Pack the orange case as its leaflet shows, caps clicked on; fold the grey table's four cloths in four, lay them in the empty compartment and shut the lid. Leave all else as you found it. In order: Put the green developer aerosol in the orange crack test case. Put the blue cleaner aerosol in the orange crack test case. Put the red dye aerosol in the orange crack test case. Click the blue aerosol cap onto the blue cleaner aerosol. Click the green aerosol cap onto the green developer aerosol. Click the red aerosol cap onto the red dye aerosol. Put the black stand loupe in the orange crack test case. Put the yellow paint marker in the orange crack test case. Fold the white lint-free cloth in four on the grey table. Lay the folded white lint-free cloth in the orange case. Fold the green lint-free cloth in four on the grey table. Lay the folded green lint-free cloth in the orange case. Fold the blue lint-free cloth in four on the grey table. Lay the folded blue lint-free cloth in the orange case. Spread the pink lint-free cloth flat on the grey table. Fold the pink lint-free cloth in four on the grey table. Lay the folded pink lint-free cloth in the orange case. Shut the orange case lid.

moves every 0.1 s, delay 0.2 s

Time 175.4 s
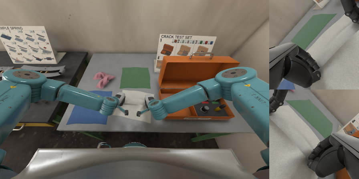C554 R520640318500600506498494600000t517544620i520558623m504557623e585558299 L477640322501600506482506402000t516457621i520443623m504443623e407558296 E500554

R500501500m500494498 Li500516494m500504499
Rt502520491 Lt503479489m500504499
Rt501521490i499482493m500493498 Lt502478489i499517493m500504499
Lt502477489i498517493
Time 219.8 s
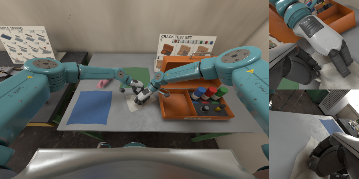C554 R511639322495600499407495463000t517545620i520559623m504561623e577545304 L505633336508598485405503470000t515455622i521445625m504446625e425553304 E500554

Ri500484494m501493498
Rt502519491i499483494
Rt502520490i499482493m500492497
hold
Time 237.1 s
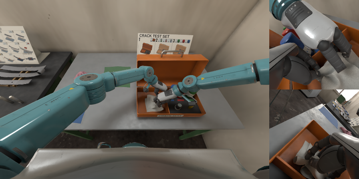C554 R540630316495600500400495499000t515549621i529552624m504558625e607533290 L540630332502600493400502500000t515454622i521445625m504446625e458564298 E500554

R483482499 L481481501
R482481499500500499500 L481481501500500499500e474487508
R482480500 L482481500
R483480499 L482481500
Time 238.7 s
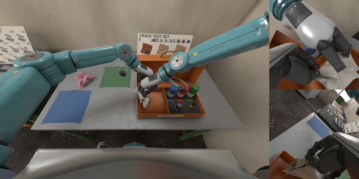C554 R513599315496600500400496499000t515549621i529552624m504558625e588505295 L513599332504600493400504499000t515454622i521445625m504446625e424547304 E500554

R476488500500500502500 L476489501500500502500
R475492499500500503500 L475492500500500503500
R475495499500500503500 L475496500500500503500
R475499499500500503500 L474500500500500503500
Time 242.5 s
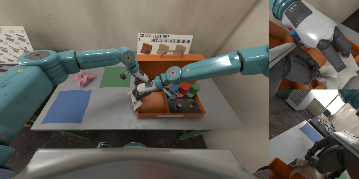C554 R505610315473596500404473499000t515549621i529552624m504558625e597531297 L505610332481598492402480500000t515454622i521445625m504446625e429547305 E500554

R512510500500500501500 L512511501e514502501
R512511499 L512511500501500501500e514502500
R512512499 L511511500e513505499
R511512499500500499500 L511512500500500499500e512506499
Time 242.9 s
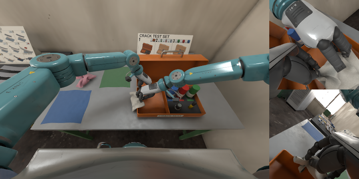C554 R511615315473596500404473500000t515549621i529552624m504558625e601536294 L511615332480598492402480499000t515454622i521445625m504445625e435549305 E500554

R511512500500500498500 L510512501500500498500e509508498
R511512500500500497500 L510512501501500498500
R511512499 L510512501501500498500
R510512499500500498500 L510512500500500497500
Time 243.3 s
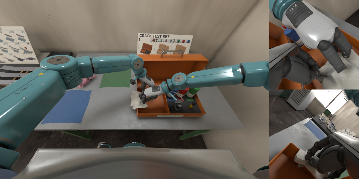C554 R515620315473596500404473500000t515549621i529552624m504558625e604540292 L515620332481598492402481499000t515454622i521445625m504446625e440552305 E500554

R510512499500500497500 L510512500500500497500
R511512500500500497500 L510512501
R512511500500500497500 L511511501501500497500
R513510499500500497500 L512509501501500497500
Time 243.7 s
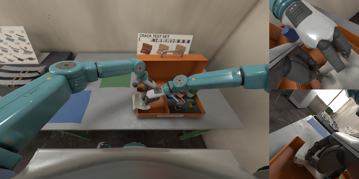C554 R520625315477597500403477500000t515549621i529552624m504558625e605541291 L520625332484598492401484499000t515454622i521445625m504446625e443556304 E500554

R513508499500500497500 L513508500500500497500
R514507499500500496500 L513507501500500496500e511513494
R515506500500499496500 L514506501500500496500e511512494
R515505500500499496500 L514506501501500497500e512509495
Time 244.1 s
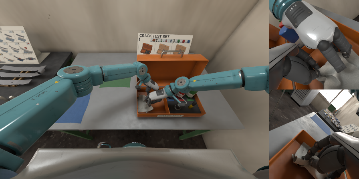C554 R525629315481598500402481500000t515549621i529552624m504558625e606542291 L525629332488599493401488499000t515454622i521445625m504446625e448560302 E500554

R515505499500500496500 L515505500501500497500e512506495
R515505499500500497500 L514504500501500496500
R514503499500500497500 L514503501500500496500
R514503500500500497500 L513503501500500497500
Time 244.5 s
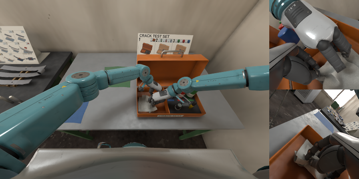C554 R531631315486599500401486499000t515549621i529552624m504558625e607540290 L531631332493599493400493499000t515454622i521445625m504446625e453564300 E500554

R511502500500500497500 L511502501500500498500
R508502499 L507502501500500498500
R504501499 L504501500
R502501499500500499500
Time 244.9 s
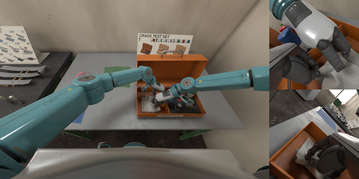C554 R536632316490599500401490499000t515549621i529552624m504558625e609539289 L536632332497600493400497499000t515454622i521445625m504446625e458565298 E500554

L500500501501500500500
hold
hold
R497495500 L496495501
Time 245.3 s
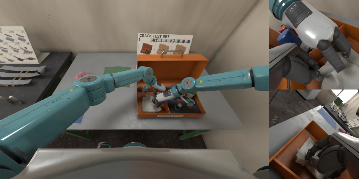C554 R538633316491600500400491499000t515549621i529552624m504558625e609539288 L538633332498600493400498500000t515454622i521445625m504446625e459566297 E500554

R493491500500500499500 L493490501500500499500
R488486499500500498500 L488485501
R485482499 L485482500500500498500
R483478499500500498500 L482479500500500498500
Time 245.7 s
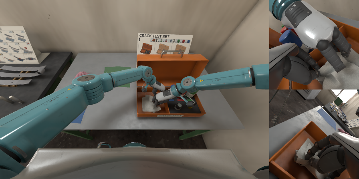C554 R536631316491600500400491500000t515549621i529552624m504558625e608537289 L536631332499600493400499500000t515454622i521445625m504446625e456565298 E500554

R482477499500500498500 L481477500500500498500
R481476500500500498500 L481476501500500498500e472487507
R482476500500500498500 L481476501500500498500
R483476499 L482476500
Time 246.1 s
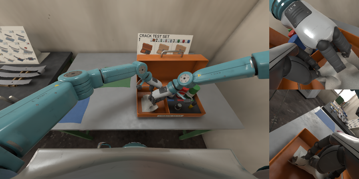C554 R530622316494600500400494499000t515549621i529552624m504558625e602528293 L530622332502600493400501499000t515454622i521445625m504446625e445562301 E500554

R483475498 L482476500
R483475499 L482475500
R483475499 L483475501
R483475499i491486493 L483475501
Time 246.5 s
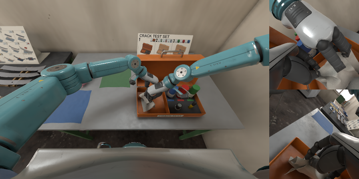C554 R523612315496600500400496500000t515549621i529552624m504558625e596517295 L522613332503600494400503499000t515454622i521445625m504446625e435557303 E500554

R482475499 L482475500
R481476499i492484492 L481476500
R480477500 L480478500e480486499
R477480500 L477481500e479487498
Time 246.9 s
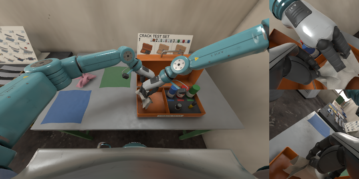C554 R516602315496600500400496500000t513549621i524554625m503559625e591509295 L515602332503600494400503499000t515454622i521445625m504446625e427553304 E500554

R475484500 L474484500e478491496
R472488499 L472488500e477495494
R471492499 L472491500e477496493
R472494500 L472494500e478497493
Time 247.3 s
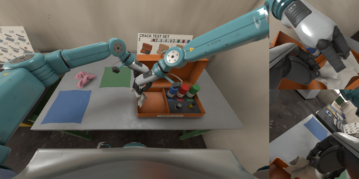C554 R506594315496600500400496499000t512549621i524554625m503559625e583503296 L506594332503600494400503499000t515454622i521445625m504446625e418548303 E500554

R475495500 L474496500e479498492
R479496500500500500500 L479497500e484499493
R484497499 L485498500e489499495
R491499499 L492499500e494499497
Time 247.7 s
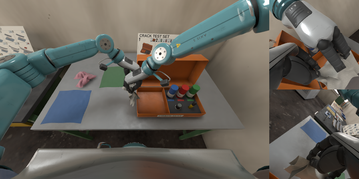C554 R495591315496600500400496499000t512549621i524554625m503559625e574500297 L495591332504600494400504499000t515454622i521445625m504446625e409547300 E500554

L497500500
hold
hold
hold
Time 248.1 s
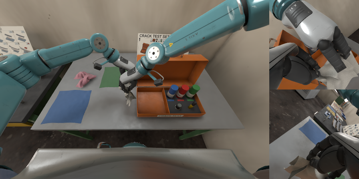C554 R491591315497600500400497500000t512549621i524554625m503559625e570500298 L491591332503600493400503499000t515454622i521445625m504446625e406547298 E500554

hold
hold
B500503500
B500512500
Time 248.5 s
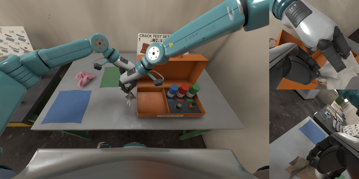C554 R491591315497600500400497500000t512549621i524554625m503559625e570500298 L491591332503600493400503499000t515454622i521445625m504446625e406547298 E500554

B500526501
B500540501
B501551501
B501556501
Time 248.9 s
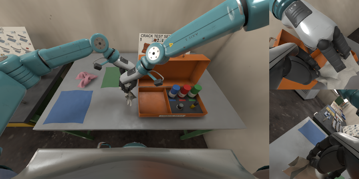C554 R491591315496600500400496500000t512549621i524554625m503559625e568500298 L490591332503600493400503499000t515454622i521445625m504446625e405547298 E500554

B500556501
L500500500 B500550501
B500540501
B501527500
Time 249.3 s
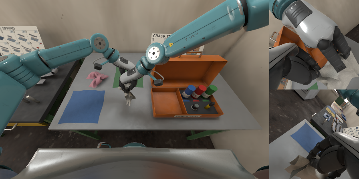C554 R491591315497600500400497500000t512549621i524554625m503559625e570500298 L491591332503600493400503499000t515454622i521445625m504446625e406547298 E500554

B500513500
hold
hold
hold
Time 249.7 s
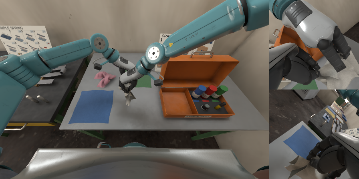C554 R491591315497600500400497500000t512549621i524554625m503559625e570500298 L491591332504600493400504499000t515454622i521445625m504446625e407547298 E500554

hold
hold
hold
hold
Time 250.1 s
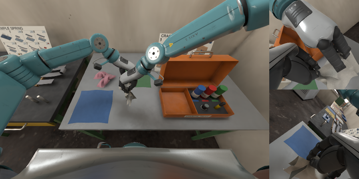C554 R491591315497600500400497500000t512549621i524554625m503559625e570500298 L491591332503600493400503499000t515454622i521445625m504446625e406547298 E500554

R500500500
hold
hold
hold
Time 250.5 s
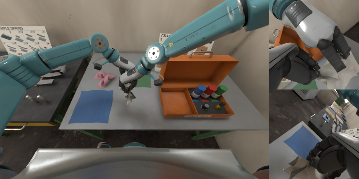C554 R491591315497600500400497500000t512549621i524554625m503559625e570500298 L491591332503600493400503499000t515454622i521445625m504446625e406547298 E500554

hold
hold
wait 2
R500503500 L500503500
R500507500 L500507500
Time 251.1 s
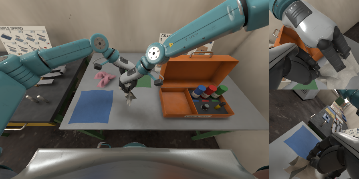C554 R491591315497600500400497500000t512549621i524554625m503559625e570500298 L491591332503600493400503499000t515454622i521445625m504446625e406547298 E500554

R500511500 L500511500
R500513499 L501514500
R500516499 L501516499
R500517500 L500517499
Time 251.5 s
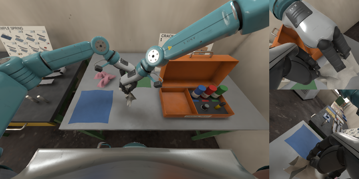C554 R491594315496600500400496499000t512549621i524554625m503559625e569502299 L491594332503600493400503499000t515454622i521445625m504446625e406548298 E500554

R500518500 L500518500
R500518500 L501518500
R501517500 L502518500
R502517499 L502518500
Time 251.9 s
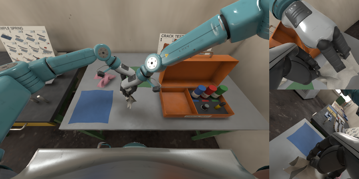C554 R491602315497600500400497499000t512549621i524554625m503559625e568507301 L491602332503600493400503499000t515454622i521445625m504446625e406552298 E500554

R504517499 L504517500
R505517500 L505516500
R507516500 L508515501500501500500
R509515500 L510515500
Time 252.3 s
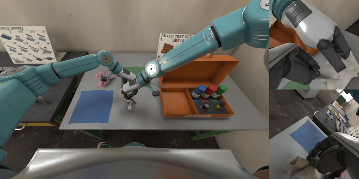C554 R493609315497600500400497499000t512549621i524554625m503559625e568512303 L492609331503600493400503499000t515454622i521445625m504446625e408556297 E500554

R511514500 L510515500e510504503
R511514500 L510514500
R511514500 L510513501
R510514500 L511514500
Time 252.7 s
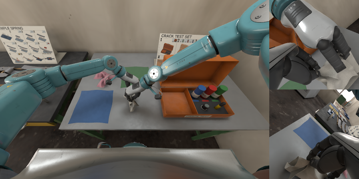C554 R496615315496600500400496499000t512549621i524554625m503559625e570517304 L496615331503600493400503500000t515454622i521445625m504446625e412559298 E500554

R509515500 L509515500
R508516499 L508516500
R507516499 L506516501
R505516500 L505517500
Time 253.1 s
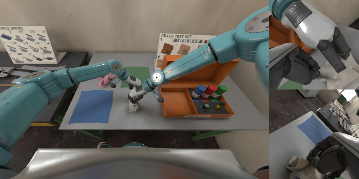C554 R500621315496600500400496499000t512549621i524554625m503559625e573522305 L500621331503600493400503500000t515454622i521445625m504446625e416562298 E500554

R503517500 L503517500
R500517499 L500517500
R498516500 L498516500
R496514500 L497515500
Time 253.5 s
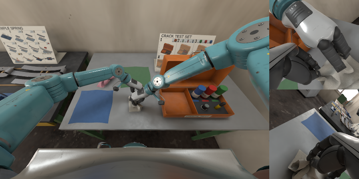C554 R502628315496600500400496499000t512549621i524554625m503559625e575528305 L502628331503600493400503500000t515454622i521445625m504446625e420565298 E500554

R496511500 L497512500
R497508500 L497508500
L498504501
hold
